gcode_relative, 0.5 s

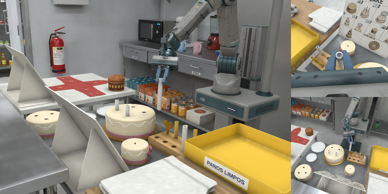R 621 105 274, 63 49 -60, 63 -78 2, 17. Base. Camera 1356 993 557, -57 -77 -29, -81 59 2

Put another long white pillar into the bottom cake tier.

G91 G1 X-14.7 Y-102.9 Z4.6 A-0.1 B0.0 C-3.9 S0.0
